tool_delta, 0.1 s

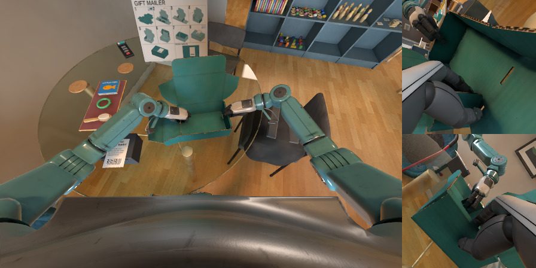R 123 514 371, -38 90 22, -92 -36 -13, 0, tips 15 40 122, 16 58 124, 6 44 67. L -97 546 369, -3 95 32, -99 1 -13, 12, tips 15 -33 124, 20 -58 124, 4 -61 125. Base. Head 0 62. Camera 565, 0 88 47, 100 0 0

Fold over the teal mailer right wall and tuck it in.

R503497513504501499500t503522490i504475488m500500498 L503503508499501500501t500499500i500497501m500500500 B500500500
